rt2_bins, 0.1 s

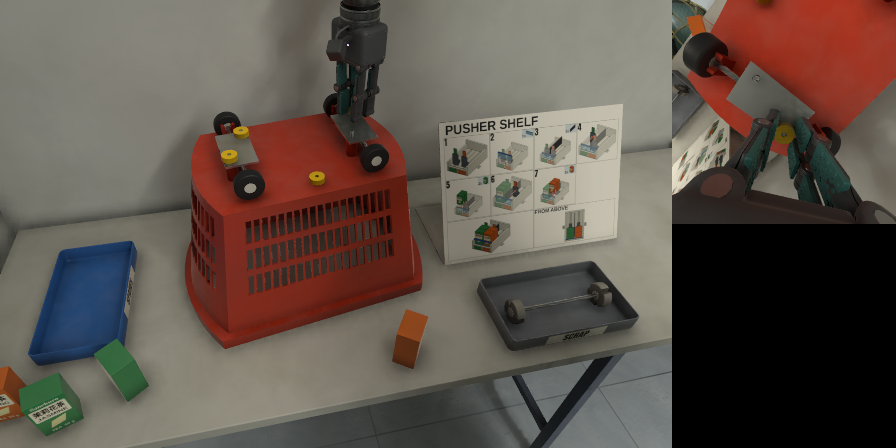R 760 -392 337, 1 0 -100, 95 -32 1, 23. Base. Camera 420 281 746, 36 -64 -68, -87 -50 1

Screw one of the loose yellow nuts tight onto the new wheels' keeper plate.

0 128 128 128 128 128 127 169 128 128 128
